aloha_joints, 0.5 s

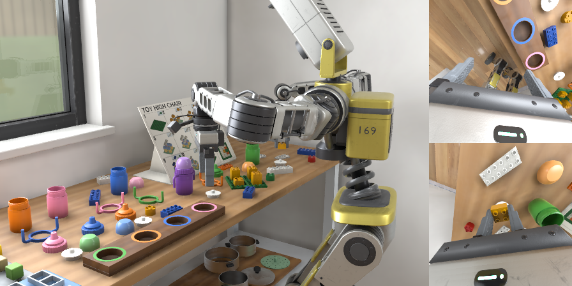R joints 85 101 -91 124 -93 84 -89, 285 -423 92, 0 0 -100, 93 38 0, 31. L joints 123 78 -113 132 -79 92 -97, 310 290 173, 0 0 -100, 50 -87 0, 110. Torso joints 375. Base. Camera -157 1414 545, 36 -90 -23, -93 -37 0
[2.148, 1.353, -1.981, 2.306, -1.378, 1.609, -1.686, 1.00, 1.477, 1.756, -1.591, 2.164, -1.621, 1.468, -1.550, 0.28, 0.375, 0.000, 0.000, 0.000]

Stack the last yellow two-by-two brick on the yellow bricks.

[2.140, 1.355, -1.973, 2.306, -1.379, 1.610, -1.686, 1.00, 1.470, 1.377, -1.574, 2.272, -1.650, 1.510, -1.124, 0.00, 0.375, 0.000, 0.000, 0.000]
